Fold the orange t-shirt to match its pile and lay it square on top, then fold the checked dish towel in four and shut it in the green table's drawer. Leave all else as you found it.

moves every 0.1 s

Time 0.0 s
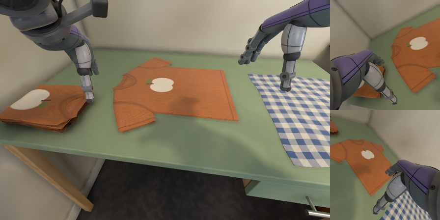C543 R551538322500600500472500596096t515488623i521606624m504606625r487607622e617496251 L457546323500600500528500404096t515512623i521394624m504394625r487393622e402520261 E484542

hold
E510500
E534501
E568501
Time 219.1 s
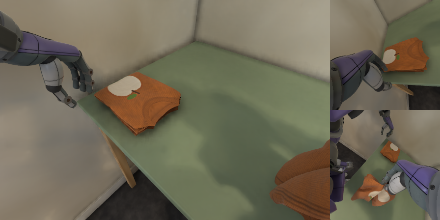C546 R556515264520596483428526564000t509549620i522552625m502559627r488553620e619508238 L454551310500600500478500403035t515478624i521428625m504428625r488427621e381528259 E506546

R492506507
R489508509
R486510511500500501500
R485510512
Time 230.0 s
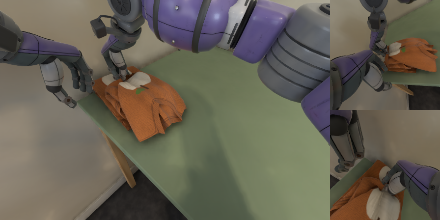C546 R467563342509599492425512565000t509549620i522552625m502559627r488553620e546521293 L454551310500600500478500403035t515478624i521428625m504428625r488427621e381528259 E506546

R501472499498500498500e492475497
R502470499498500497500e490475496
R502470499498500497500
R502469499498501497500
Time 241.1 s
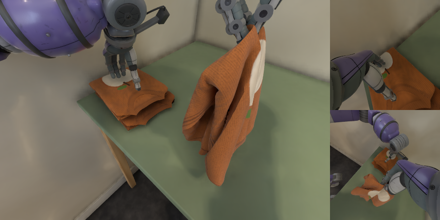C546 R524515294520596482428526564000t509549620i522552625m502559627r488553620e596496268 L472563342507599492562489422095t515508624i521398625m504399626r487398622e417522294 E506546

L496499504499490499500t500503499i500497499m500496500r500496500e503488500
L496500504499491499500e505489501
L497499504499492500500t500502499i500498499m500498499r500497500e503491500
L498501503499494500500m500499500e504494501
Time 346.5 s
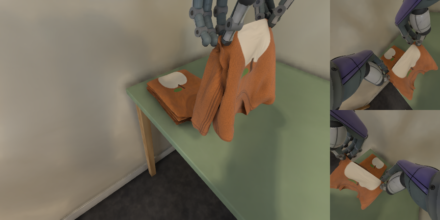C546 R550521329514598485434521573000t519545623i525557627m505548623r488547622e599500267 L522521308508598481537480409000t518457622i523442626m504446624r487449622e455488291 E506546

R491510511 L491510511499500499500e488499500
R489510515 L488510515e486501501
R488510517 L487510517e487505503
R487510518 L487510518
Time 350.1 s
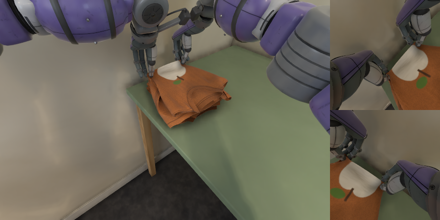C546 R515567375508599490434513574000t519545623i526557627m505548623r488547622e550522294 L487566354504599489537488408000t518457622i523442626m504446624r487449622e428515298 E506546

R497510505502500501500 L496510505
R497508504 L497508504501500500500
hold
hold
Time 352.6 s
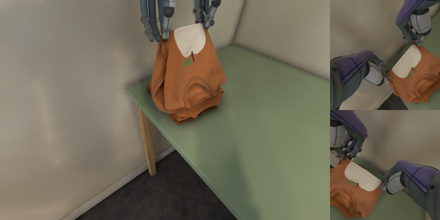C546 R528531359512599487434517573000t519545623i526557627m505548623r488547622e568504287 L499530338506599485537484409000t518457622i523442626m504447624r487449622e437498295 E506546

R511479486 L511480486
R511480486 L511480485e510486495
R511481485 L511481485e509486494
R510482485 L510481485e508487494
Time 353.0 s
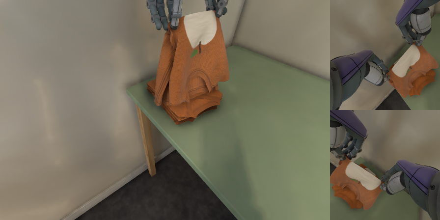C546 R532522353512599487434517573000t519545623i526557627m505548623r488547622e574500284 L504522332506599485537484409000t518457622i523442626m504447624r487449622e441493293 E506546

R511482485 L511482485
R511482487 L510483486
R510485488 L509485487
R507488490e506492494 L507488490
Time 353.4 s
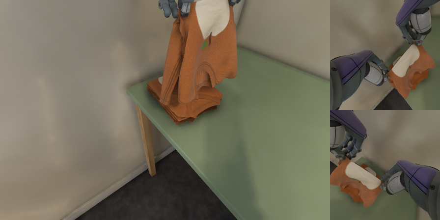C546 R536516348511599488434517573000t519545623i526557627m505548623r488547622e578497280 L508516326506599485537484409000t518457622i523442626m504447624r487449622e445488291 E506546

R505492493e504493495 L505492493
R503496496 L503495497
hold
R500500500 L500500500
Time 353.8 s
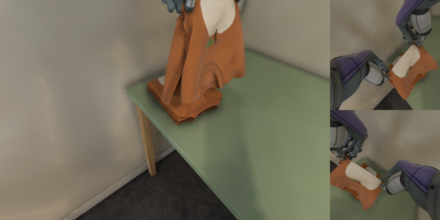C546 R537514347512599487434517573000t519545623i526557627m505548623r488547622e580495279 L509514325506599485537484409000t518457622i523442626m504447624r487449622e446487290 E506546

hold
hold
hold
hold
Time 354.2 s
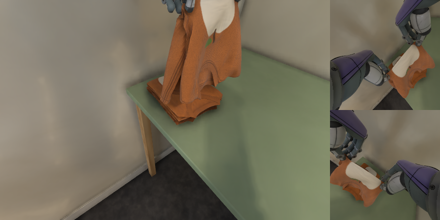C546 R537514347512599487434517573000t519545623i526557627m505548623r488547622e580495279 L509514325506599485537484409000t518457622i523442626m504447624r487449622e446487290 E506546

B500500499
B501500493
B501499483
B502498470
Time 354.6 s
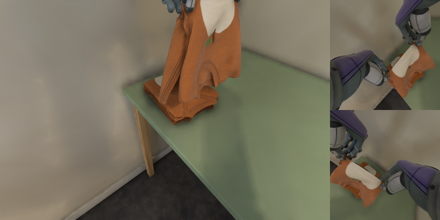C546 R537514347512598487434517573000t519545623i526557627m505548623r488547622e579495279 L509514325506599485537483409000t518457622i523442626m504447624r487449622e446487290 E506546

B503498459
B504498449
B504497441
Lm500506497 B505496433
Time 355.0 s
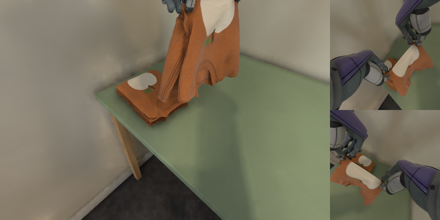C546 R537514347512599487434517573000t519545623i526557627m505548623r488547622e578495280 L509514325506599485537483409000t518457622i523442626m504447624r487449622e444487289 E506546

B505496426
B506496421
B506496419
B506496419
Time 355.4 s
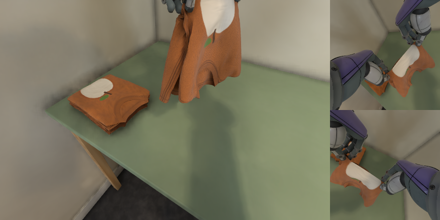C546 R537514347512599487434517573000t519545623i526557627m505548623r488547622e577495281 L509514325506599485537483409000t518457622i523442626m504447624r487449622e444487288 E506546

Li497518493 B506495417
B506495420
B505496423
Lt500478490r500501500 B505496427
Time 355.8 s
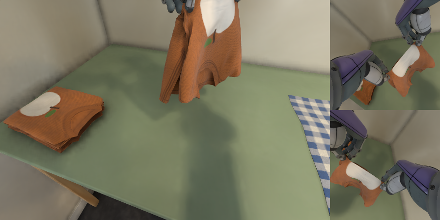C546 R537514347511599487434517573000t519545623i526557627m505548623r488547622e579495278 L509514325506599485537483409000t518457622i522442626m504448624r487449622e446487290 E506546

B504497434
B504497442
Li498519492 B504498451
B503498461
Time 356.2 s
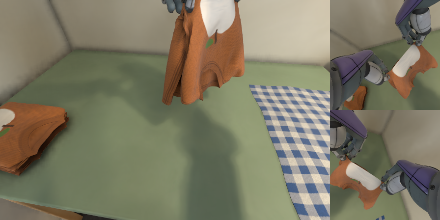C546 R537514347511599487434517573000t519545623i526557627m505548623r488547622e578495280 L509514325506599485537484409000t518456623i523442626m504448624r487450622e445487290 E506546

Lt500478489m501506497 B502498472
B501499483
hold
hold
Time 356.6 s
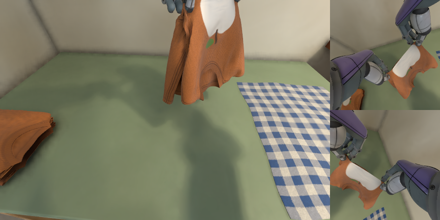C546 R537514347511599487434517573000t519545623i526557627m505548623r488547622e580495279 L509514325506599485537484409000t519456622i523442626m505448624r487450622e447487290 E506546

hold
hold
hold
R500500500
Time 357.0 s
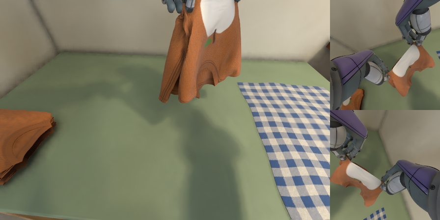C546 R537514347512599487434517573000t519545623i526557627m505548623r488547622e579495279 L509514325506599485537484409000t519456622i523442626m505448624r487450622e446487290 E506546

hold
hold
hold
hold
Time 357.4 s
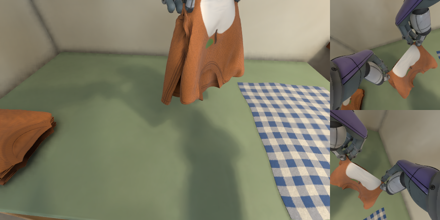C546 R537514347512599487434517573000t519545623i526557627m505548623r488547622e580495279 L509514325506599485537484409000t519456622i523442626m505448624r487450622e446487290 E506546

hold
hold
hold
hold
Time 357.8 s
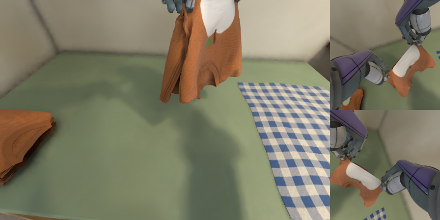C546 R537514347512599487434517573000t519545623i526557627m505548623r488547622e580495279 L509514325506599485537484409000t519456622i523442626m505448624r487450622e446487290 E506546

hold
hold
hold
hold
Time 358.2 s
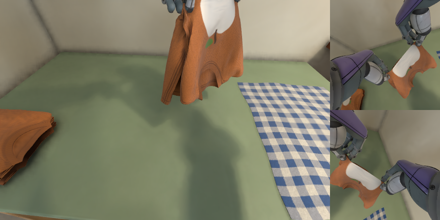C546 R537514347512599487434517573000t519545623i526557627m505548623r488547622e580495279 L509514325506599485537484409000t519456622i523442626m505448624r487450622e446487290 E506546

hold
hold
hold
hold
R500500502500501500500 L498500504500501500500
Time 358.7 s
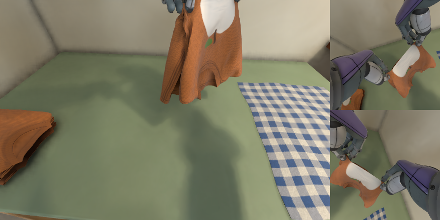C546 R537514347512599487434517573000t519545623i526557627m505548623r488547622e580495279 L509514325506599485537484409000t519456622i523442626m505448624r487450622e446487290 E506546

R499500505501503501500 L497500508501503501500
R498500508502505501500 L494500513502505501500
R498501510502506502500 L493501516502506501500
R498501511502507502500 L492501519503507501500
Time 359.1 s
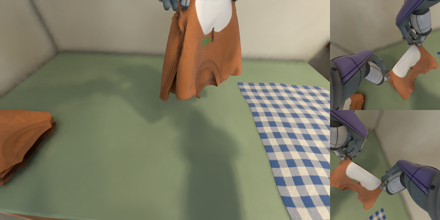C546 R536514349509599489438515577000t519545623i526557627m505548623r488547622e579495279 L507514330504599486532486406000t519456622i523442626m505448624r487450622e445488291 E506546

R498502512503508502500 L492502521503508501500
R497502512503508502500 L491502522503508501500
R496502512503508502500 L491502522504508500500
R496502512503509502500 L491502522504509500500
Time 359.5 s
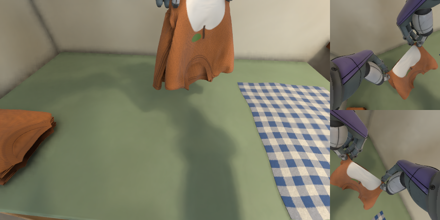C546 R535515355505599491447510584000t519545623i526557627m505548623r488547622e577496280 L503515339502600490521490403000t519456622i523442626m505448624r487450622e442491292 E506546

R497502512504509502500 L491503522504509500500
R497503512504509502500 L492503522504509500500
R497503511503510501500 L493503523504510500500e492505501
R496503511503510501500 L492503525504510500500
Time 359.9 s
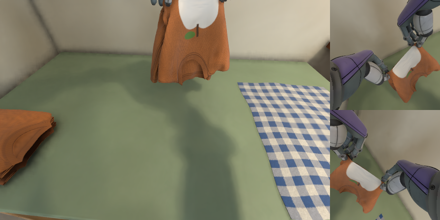C546 R533516360502600496459505591000t519545623i526557627m505548623r488547622e576496281 L500516348500600495508495400000t519456622i523442626m505448624r487450622e439493293 E506546

R495503512504511501500 L491503526503511499500
R495504513504511501500 L492504527503512499500
R495505513504512501500e494497502 L492505529504512500500
R495506512504512501500e494496502 L492506528505511500500
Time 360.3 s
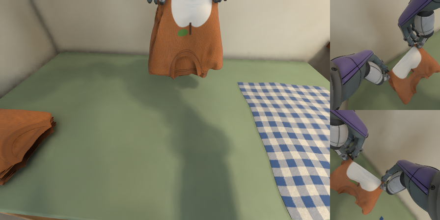C546 R531518365500600500474500596000t519545623i526557627m505548623r488547622e574496282 L496518360500600500491500400000t519456622i523442626m505448624r487450622e437497294 E506546

R495506510504511501500 L493506525505511499500
R495507508504510501500 L493507521504510499500
R495508507504509501500 L494508517504509499500
R495510504505508500500 L495510510505508499500
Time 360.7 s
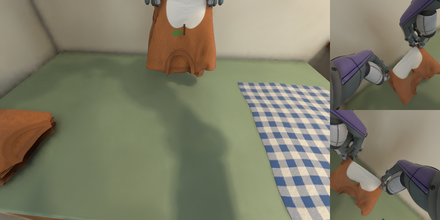C546 R529521369499600506488494599000t519545623i526557627m505548623r488547622e573496282 L494521369501600506477506403000t519456622i523442626m505448624r487450622e435502296 E506546

R496513501505507500500 L495513505505506498500
R496519498506505500500 L495519502506505498500
R497524496506504501500 L496524500506504498500
R498525493506503501500 L497525498505503498500e479514497
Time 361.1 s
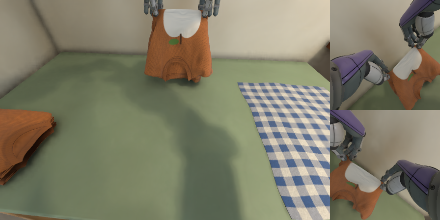C546 R527528369500599514496486599000t519545623i526557627m505548623r488547622e577498281 L492528371504599514470514406000t519456622i523442626m505448624r487450622e427508296 E506546

R499522491505501500500e516503493 L498522496505502498500
R499519485505500500500 L498518489505501498500
R498514481504500500500 L498515482504500498500
R498514478504500500500 L497515477503500499500
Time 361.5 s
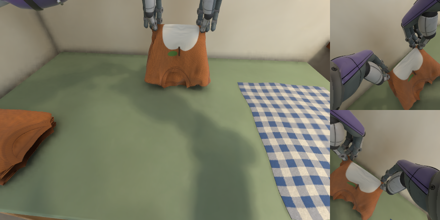C546 R527536363499598522497478598000t519545623i526557627m505548623r488547622e584499278 L491536367507598520469521407000t519456622i523442626m505448624r487450622e419512294 E506546

R498513477503500500500 L498513476503500499500
R498513477502500500500 L498513476
R499513478501500500500 L498513477502500499500
R499513479501500500500 L497513479
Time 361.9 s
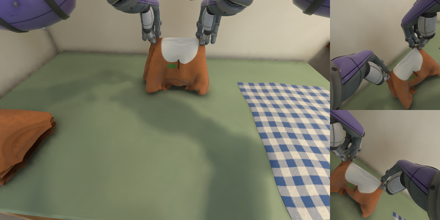C546 R526541354500597526497474597000t519545623i526557627m505548623r488547622e590501275 L491541357508597524469526408000t519456622i523442626m505448624r487450622e412516291 E506546

R498513479501500500500e509501494 L497512479501500500500
R498513479501500500500e508500494 L498513479501500500500
R499512479501500500500 L498513479
R499513480 L498513480
